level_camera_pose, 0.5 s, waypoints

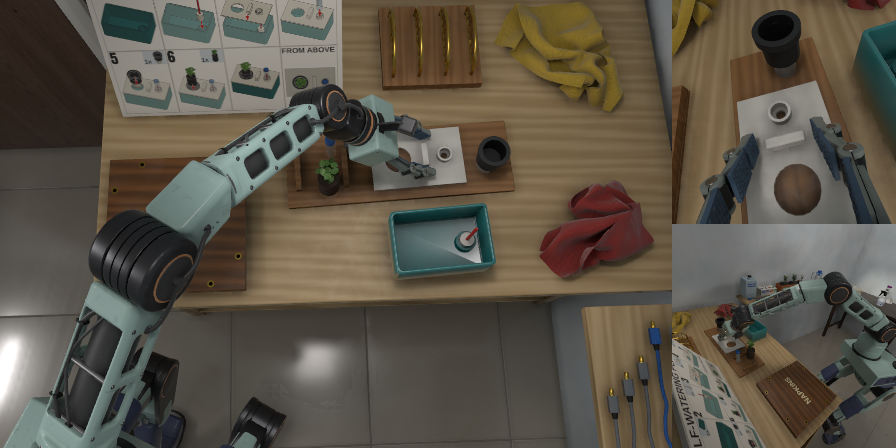R 155 1054 401, 64 76 6, 9 0 -100, 62. Base. Camera 1105, 0 97 25, 100 0 0
R539764350564576506509500400062 B500500500

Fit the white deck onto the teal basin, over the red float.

R539763350564576506509500400035
